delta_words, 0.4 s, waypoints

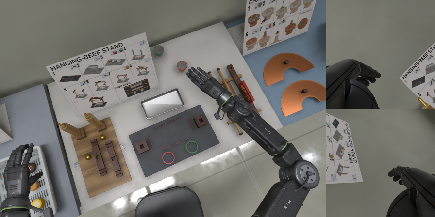R 146 806 367, -32 45 83, -74 -66 8, 81, tips 12 -31 89, 18 110 90, 3 111 91, -11 111 88, -26 105 70. L -385 678 36, -9 80 59, 13 60 -79, 81, tips 13 10 103, 18 -89 104, 3 -89 105, -11 -90 102, -24 -88 86. Base. Camera 1047, 0 96 28, 100 0 0

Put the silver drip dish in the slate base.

R left 144 down 117 near 16 tipnear 48 cw 13 tipleft 7t500500500m500499500l500500500 L left 1 tipaway 0 B499500500
